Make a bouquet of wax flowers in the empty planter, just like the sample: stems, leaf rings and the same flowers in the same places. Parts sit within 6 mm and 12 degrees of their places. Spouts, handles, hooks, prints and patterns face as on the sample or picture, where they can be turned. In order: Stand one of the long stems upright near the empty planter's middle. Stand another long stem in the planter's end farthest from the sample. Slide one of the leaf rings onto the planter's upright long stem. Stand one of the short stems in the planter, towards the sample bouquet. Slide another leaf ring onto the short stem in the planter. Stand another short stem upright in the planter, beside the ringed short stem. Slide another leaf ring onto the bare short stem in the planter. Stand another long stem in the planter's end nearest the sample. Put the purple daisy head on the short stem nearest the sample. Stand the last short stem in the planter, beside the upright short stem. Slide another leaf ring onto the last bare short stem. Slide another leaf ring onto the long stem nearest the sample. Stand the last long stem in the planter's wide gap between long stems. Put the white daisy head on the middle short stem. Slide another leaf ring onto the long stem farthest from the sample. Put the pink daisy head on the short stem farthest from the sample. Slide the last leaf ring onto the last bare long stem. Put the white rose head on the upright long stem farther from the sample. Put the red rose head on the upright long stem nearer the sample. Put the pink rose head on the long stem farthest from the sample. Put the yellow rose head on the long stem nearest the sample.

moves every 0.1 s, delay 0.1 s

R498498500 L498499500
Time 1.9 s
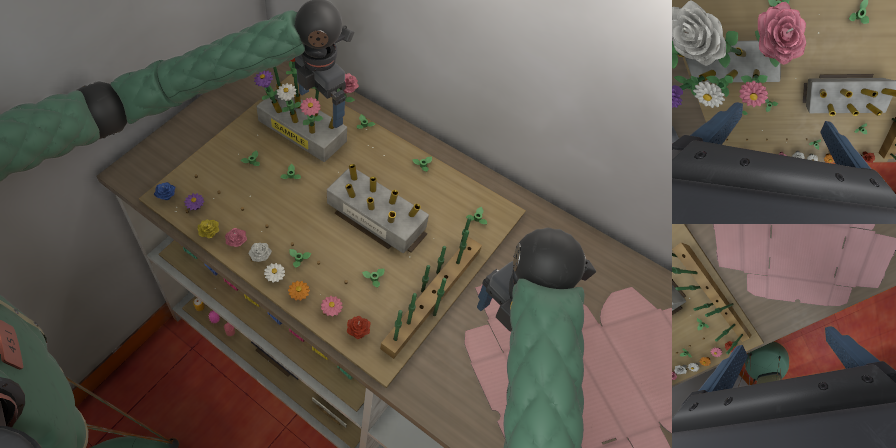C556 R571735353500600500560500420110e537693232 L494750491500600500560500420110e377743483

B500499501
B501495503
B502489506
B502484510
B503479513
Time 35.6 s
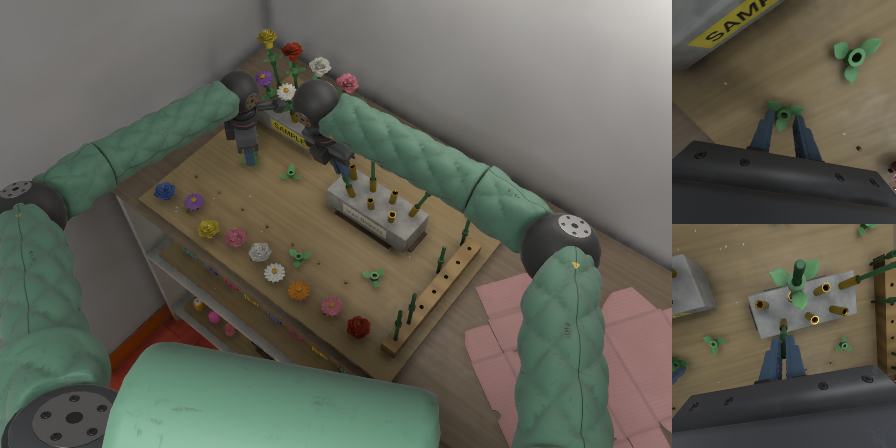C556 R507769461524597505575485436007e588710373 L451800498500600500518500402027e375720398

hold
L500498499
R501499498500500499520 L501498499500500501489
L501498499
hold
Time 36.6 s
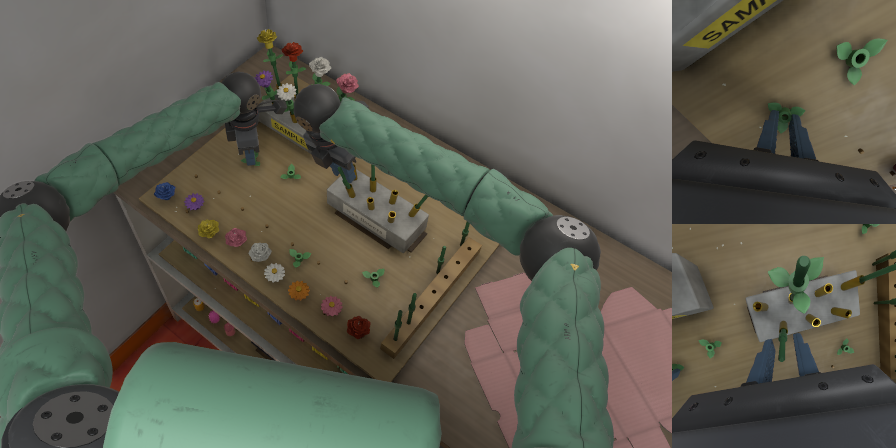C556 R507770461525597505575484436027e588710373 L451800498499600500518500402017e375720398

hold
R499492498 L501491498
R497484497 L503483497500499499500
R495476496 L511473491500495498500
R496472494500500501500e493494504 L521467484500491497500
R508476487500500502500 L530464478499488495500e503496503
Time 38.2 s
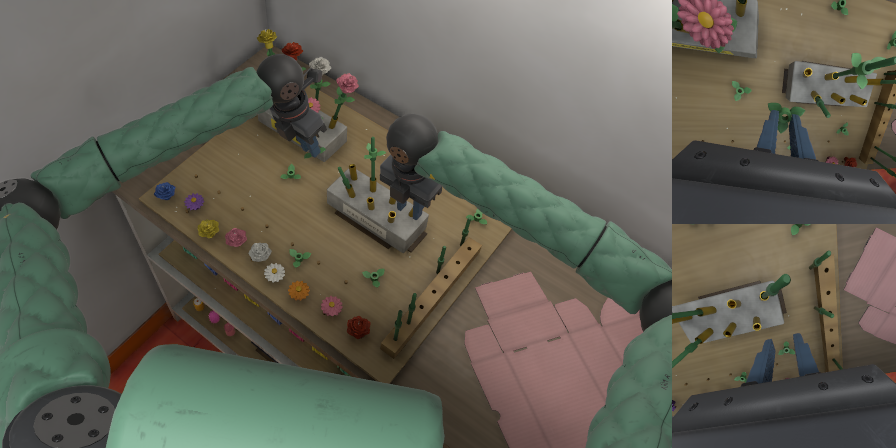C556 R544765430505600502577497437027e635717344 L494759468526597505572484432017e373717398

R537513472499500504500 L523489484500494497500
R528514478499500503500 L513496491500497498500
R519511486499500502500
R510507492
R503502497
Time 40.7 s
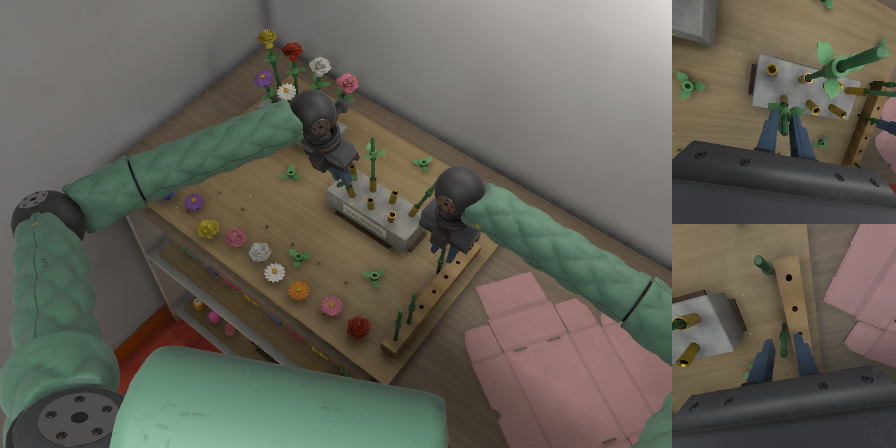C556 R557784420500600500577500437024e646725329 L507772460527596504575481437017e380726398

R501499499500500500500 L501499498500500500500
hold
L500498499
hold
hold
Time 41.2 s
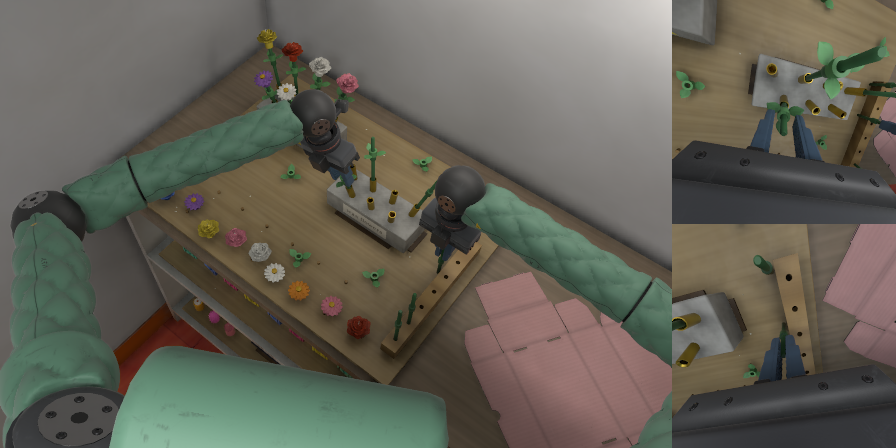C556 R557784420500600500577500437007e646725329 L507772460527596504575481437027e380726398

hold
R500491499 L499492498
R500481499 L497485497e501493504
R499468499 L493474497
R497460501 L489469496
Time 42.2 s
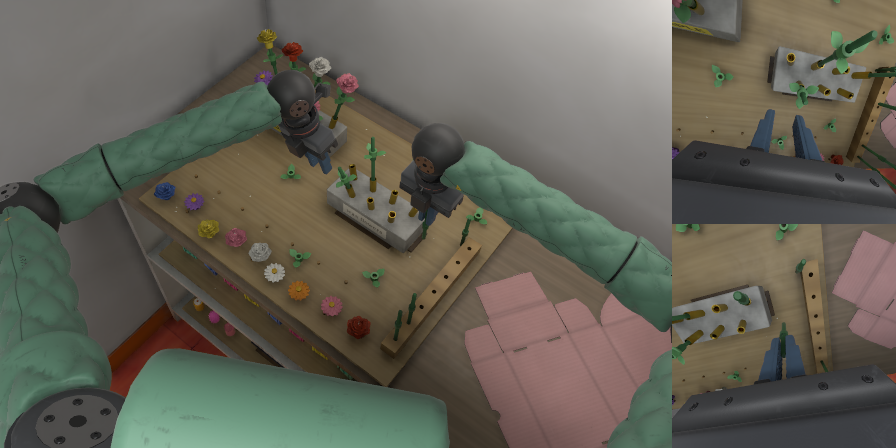C556 R542760431505600506578500437007e635715345 L491765463521598502570486430027e371719396

R458484530505500496500e457493536 L472530526500510509500
R458488530506500497500e455494534 L476532527500510509500
R460493529506500497500e456495530 L479533527501511509500
R469502522e462499523 L482533527501510508500
R480508515503500499500e473504514 L485531527501508507500
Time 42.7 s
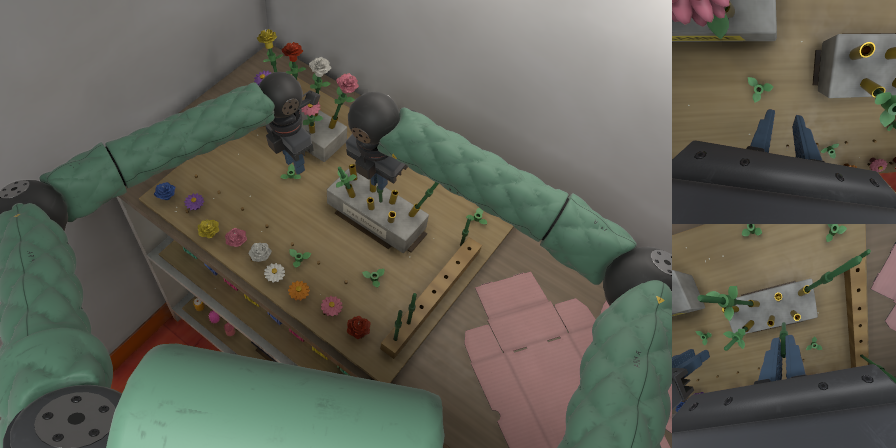C556 R521757447511599513577500437007e615711361 L478784479506600499557496418027e376720399

R492506507 L490526522501506506500
R498501501 L496518516501504504500
L500508507501502502500
R500499498 L501501501
L500499499
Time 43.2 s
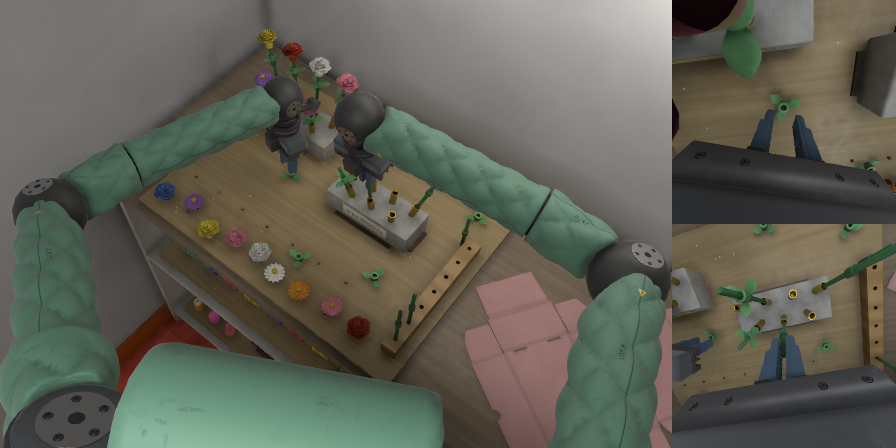C556 R519759449511598515577501437007e612712363 L475793486500600500551500414027e382722401

L500499500
R501499499
hold
hold
hold
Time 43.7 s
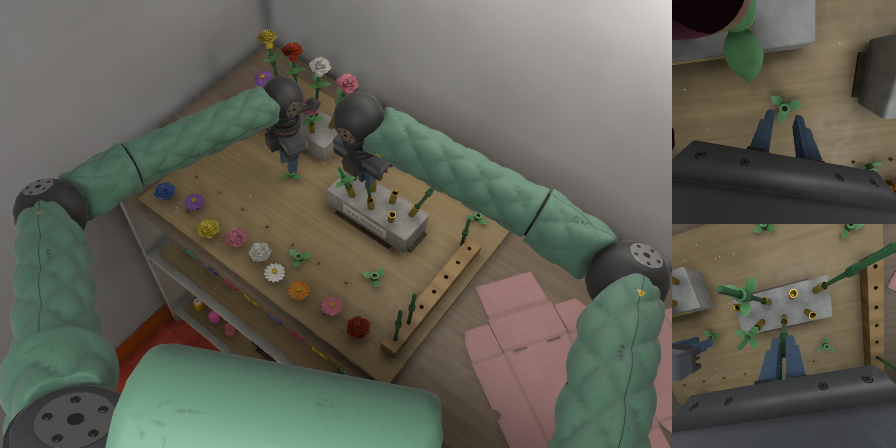C556 R518759449511598515577501437007e612712363 L475793486500600500552500414027e382722401

R501502499500499499500 L500500498
R501507499 L500503498500501500500
R501509500 L500508499500502500500
R502510500 L501510499500503500500
R503514500 L501511499
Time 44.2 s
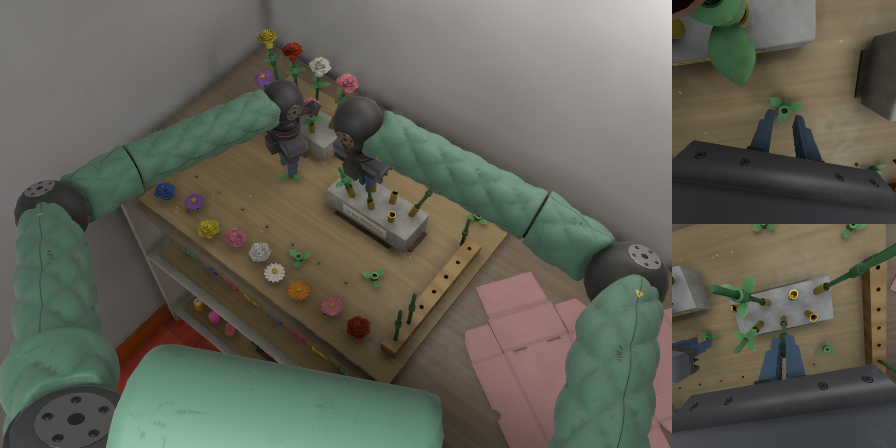C556 R519763450512598515578500437007e612713362 L475797486500600500549500413027e383723400

R503517501 L501509499500501500500
R503515501 L500506498
R502509500 L500502498
R501503499 L500500499
R501500499
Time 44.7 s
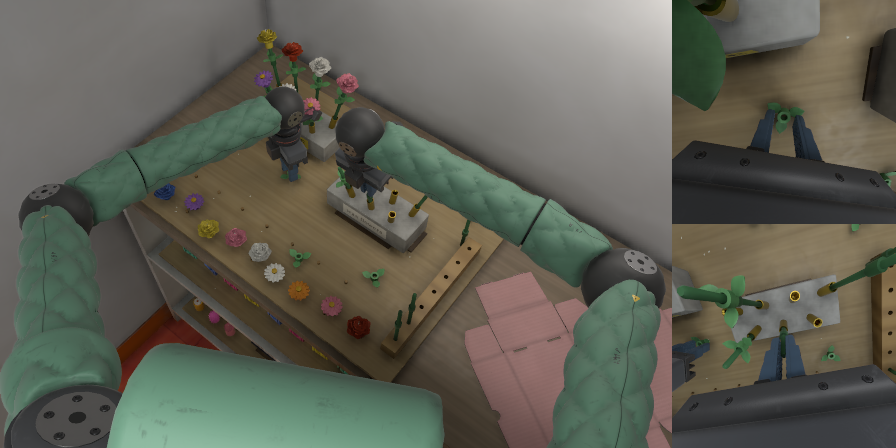C556 R520770450512598515578500437007e611716362 L475800486500600500548500412027e383725400

hold
R501499499500500500520 L501498498500500500489
hold
L500498499
hold
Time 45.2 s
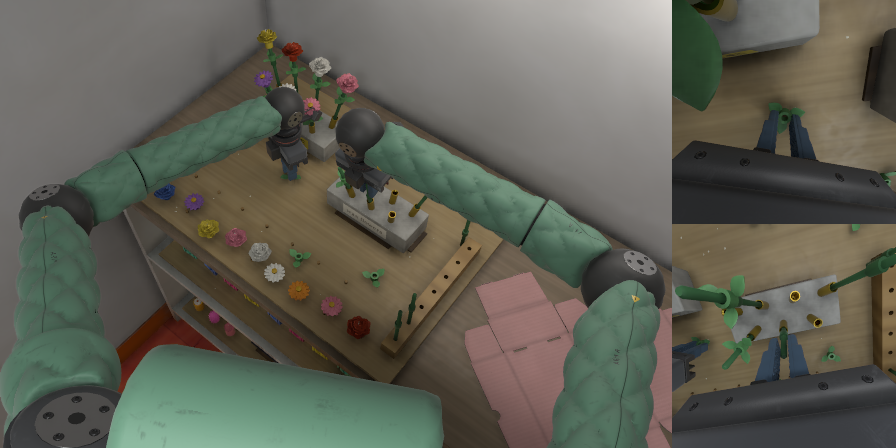C556 R520770451512598515578500437027e611716362 L475800486500600500548500412017e383725400

hold
hold
R499491497 L501492498
R498483495 L500484497e505494504
R499474491e497495503 L498472493501498499500
R500472486499501501500 L497462487502496498500
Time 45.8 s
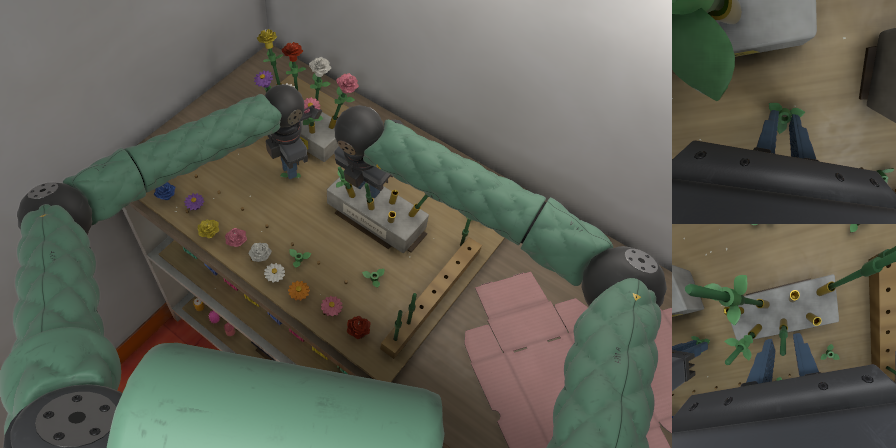C556 R519766450512598515578500437027e612714362 L475796486500600500549500413017e381721400

R505477472498500501500 L501456480502495498500
R511485460498500502500 L507455477502494497500
R516491451497500503500 L514456473503493497500
R518495448496500503500 L519460472503492497500
R519498445495500503500 L524464471503492496500e500495502
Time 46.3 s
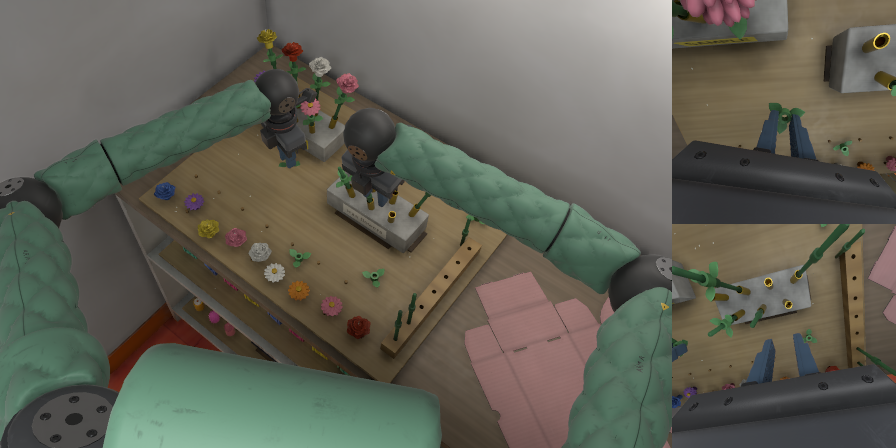C556 R524757431509599512578500437027e626714353 L478774474505600506558501419017e372716398

R518499446495501503500 L526467472503492496500
R517500446495501503500e526514473 L529469471503492496500
R517501447495500504500 L532473471502492496500
R518504447495500503500 L536477471502493496500
R518505450496500503500 L539480473503493496500
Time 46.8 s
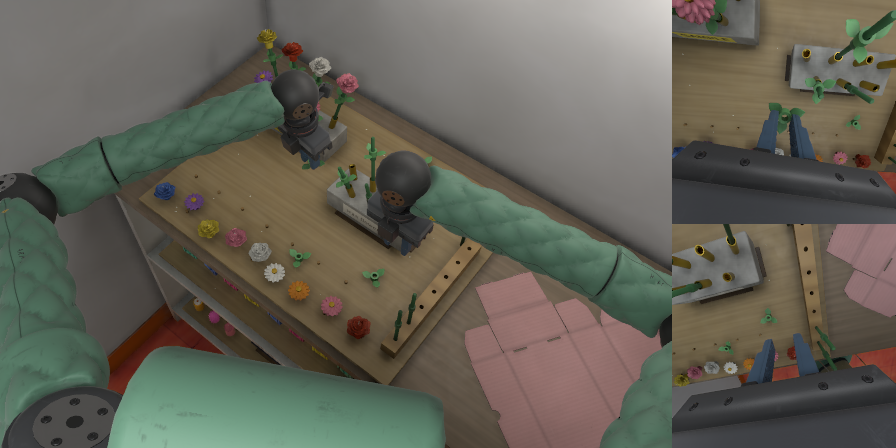C556 R533757403503600504578500437027e642720337 L493758459511599512570501429017e374715399

R514507459497500502500 L543486476503494497500e528506512
R510508471498500501500 L542492481502494497500
R505505485 L533500491501496498500
L523506499501498499500
R499500499499500500500 L512505502501499499500
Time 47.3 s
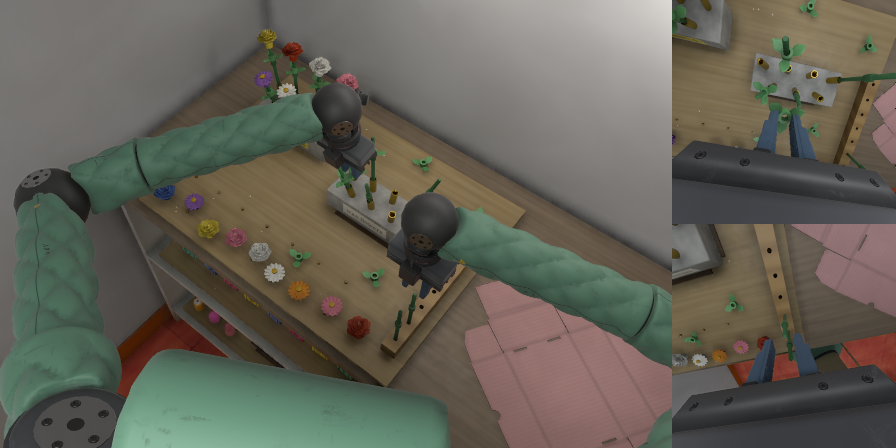C556 R539760387500600501578500437027e648722329 L512754450515597517577500436017e384718403

hold
L499499499
hold
hold
hold
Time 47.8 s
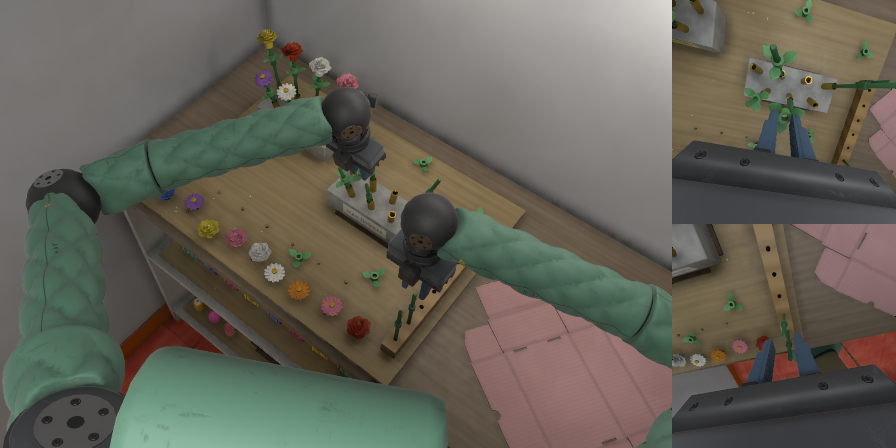C556 R538761387500600500577499437027e648722329 L515755451515597518577500436017e387719404

L501499499
hold
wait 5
L500499499
hold
hold
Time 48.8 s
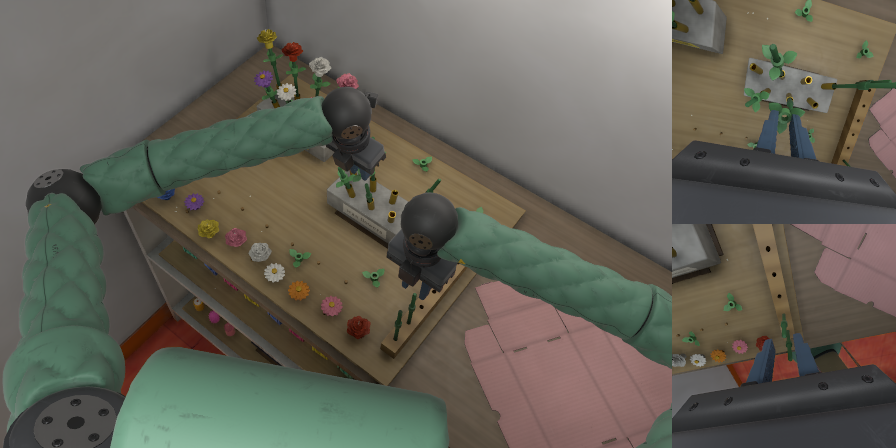C556 R538761387500600500577499437027e648722329 L515756451515597518577500436017e387719404

hold
R501500498 L502500495
R501502498 L504502491499499500500
R501506499 L505506491498499501500
R501509499 L505509493498500501500
R501512499 L504510496
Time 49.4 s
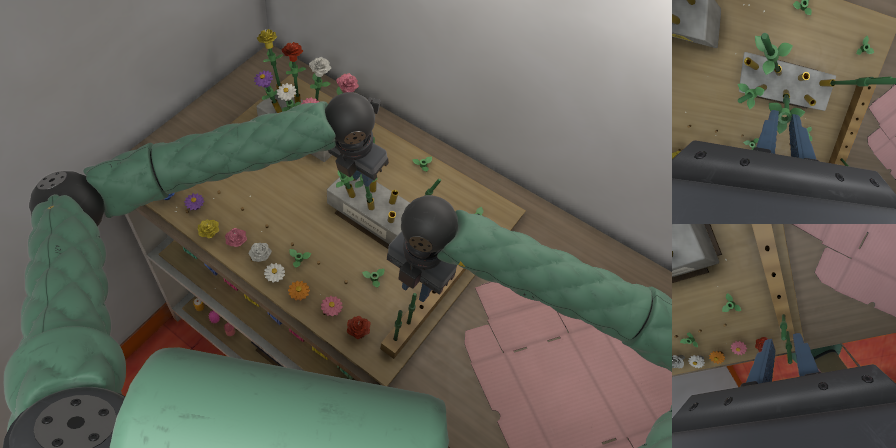C556 R539764387500600500577499437027e648723328 L517759448514598516578499437017e389721404

R500514499 L503510499
R500514499 L502513501
R500512498 L503516502
R500510498 L504519503
R500507499 L504518502
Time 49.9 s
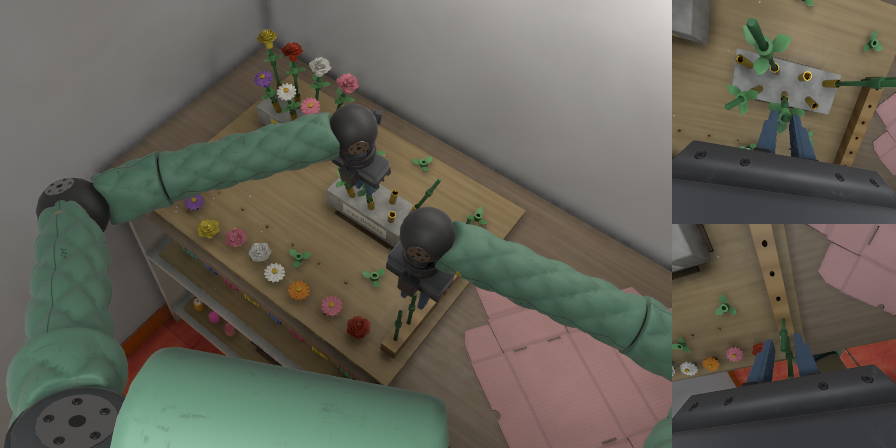C556 R539771387500600499577499437027e648726326 L518767449514598516578499437017e390725403

R501504499 L502514501
R501502499 L501508501
L501503500
hold
hold
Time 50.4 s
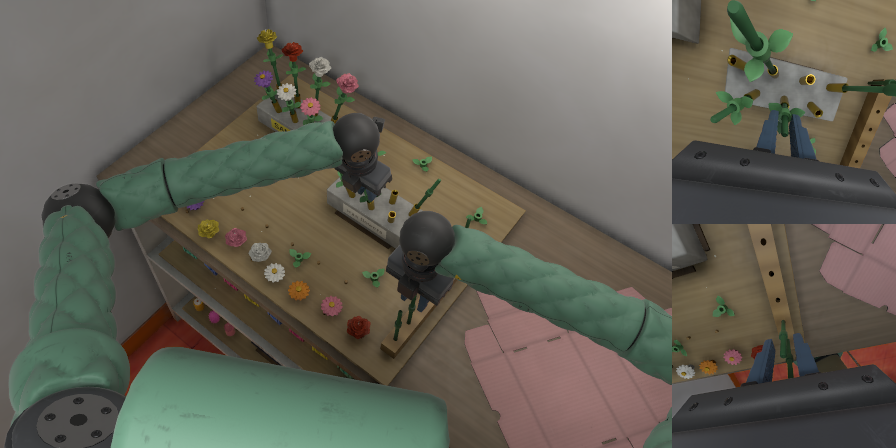C556 R539773387500600500577499437027e648727326 L519772450514598516578499437017e391727402

R500499499500500501473 L500499498500500500510
hold
L500498499
Le504499502
hold
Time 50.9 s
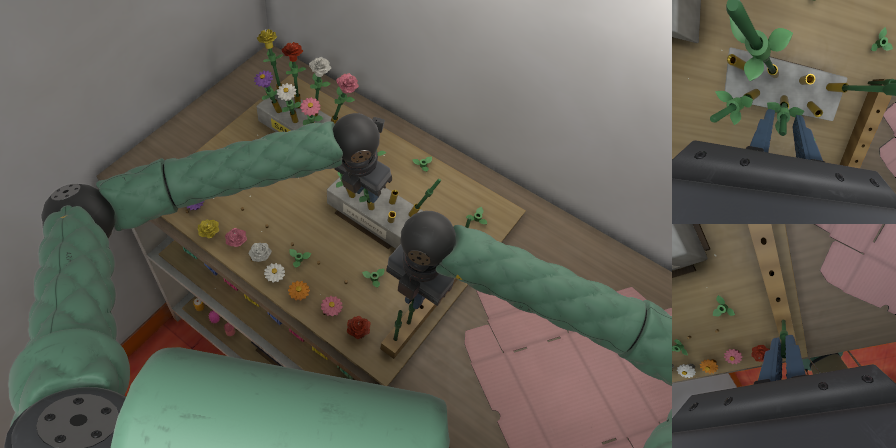C556 R539773387499600499577500437007e648727325 L519772450514598516578499437027e391727402

hold
hold
hold
R500491499 L499492498
R500482499 L498484496
R498471499 L496473494
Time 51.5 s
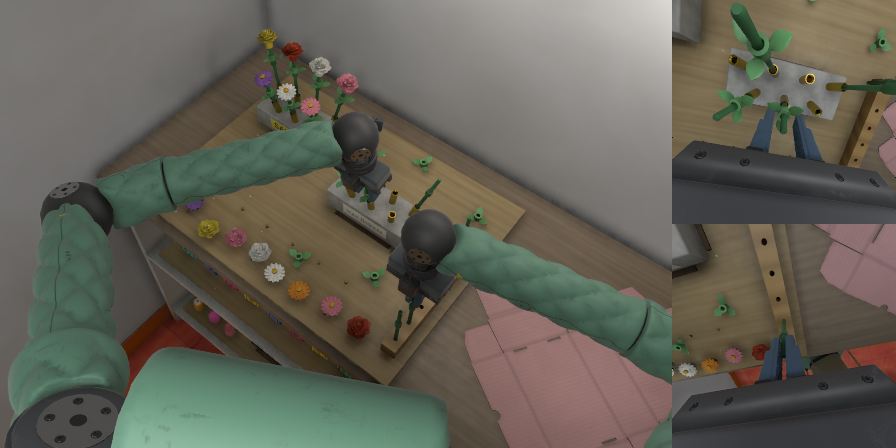C556 R539770387499600500577500437007e648726326 L519769450514598516578499437027e390725403

R495464501500500499500 L493468493
R486462510 L483473496
R477465520499500499500e480471537 L472486500499500501500
R473468531498500498500e474467543 L459498504498500501500
R475469538498500498500e471465542 L452505506498500501527e468493487
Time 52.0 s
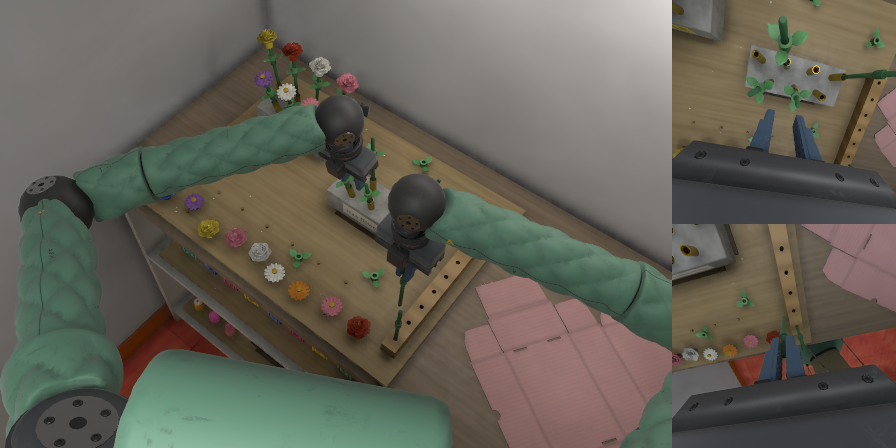C556 R531752395502600498577498437007e641713341 L507760449514598515578499437027e381720401

R476471541498500498500e471459540 L448510507498500502500e466493485
R478473542498500498500e470456537 L451510507498500502500e470494485
R481475543498500499500e468468532 L452511506497500503500
R482476544498500499500e464476530 L452511506497500503500
R482478545498500498500e460467531 L451513507497500503500
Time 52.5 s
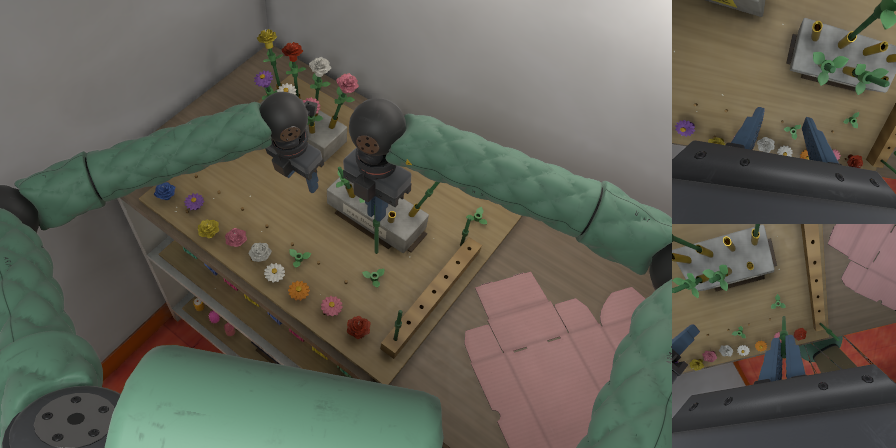C556 R519738420505600493577492437007e625693360 L479766454510599510578499437054e361716391

R481479546498500498500e457467530 L452514507498500503500
R482480548498500498500 L451515508498500503500
R483483549498500498500 L451516507497500502500
R484485549498500498500 L453516507497500502500
R485489549498500497500e444476523 L453516507498500503500
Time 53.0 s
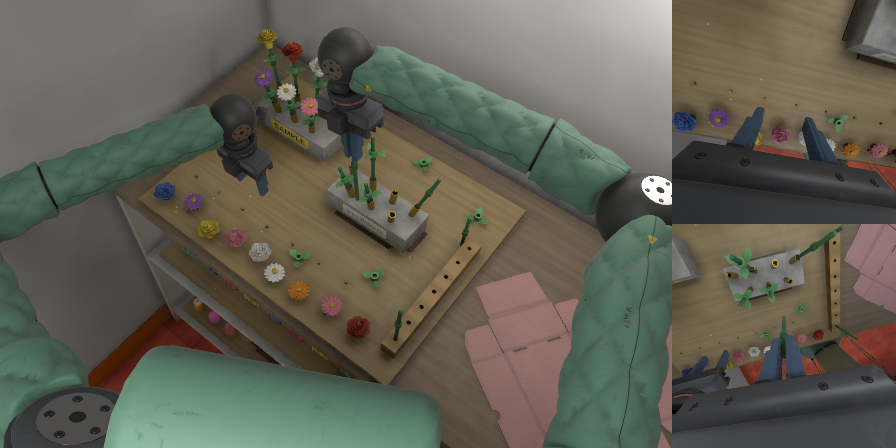C556 R509729446509599487577485438007e603680373 L453776459505600505578499437054e347713382

R487494551498500497500e441476521 L453517507498500503500
R489497552499500498500 L452518507498500503500
R491509549499500498500 L455520506498500502500
R495517547499500498500 L459519507498500502500
R502531538499500498500 L468518505
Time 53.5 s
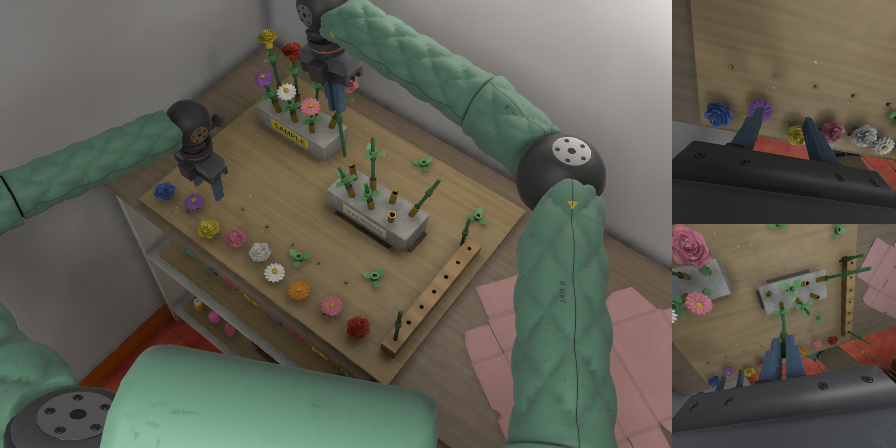C556 R503731474513598482576479438007e573674382 L428787463501600500578499437054e339710374

R508540526499500498500 L481515503
R511537512 L492508500e504503503
R510527502500499499500 L498500499500500501500
R508515499
R503505498500500500500 L501498498
